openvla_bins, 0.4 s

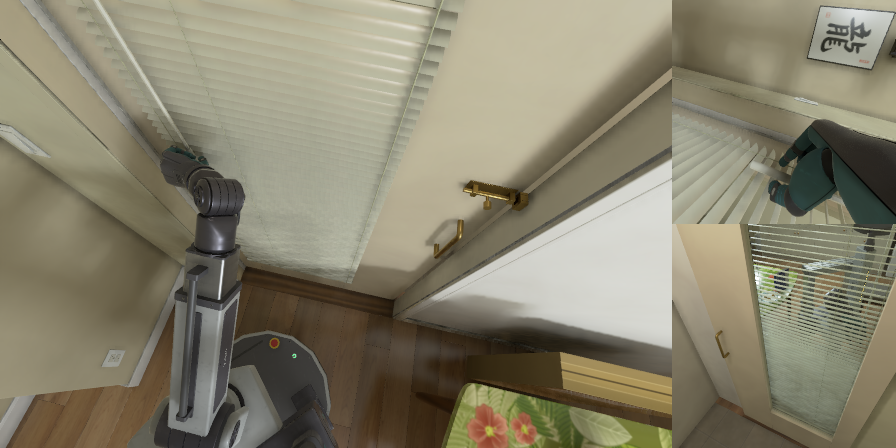R -341 -150 712, -8 -59 81, -100 5 -7, 8, tips 15 29 122, 15 66 123, 6 36 86, -9 31 78, -18 32 69. Camera 1787, 5 -42 -91

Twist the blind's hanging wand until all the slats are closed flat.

130 128 128 131 104 76 20 128 128 128 128 128 128 128 128 128 128 128 128 128 128 128
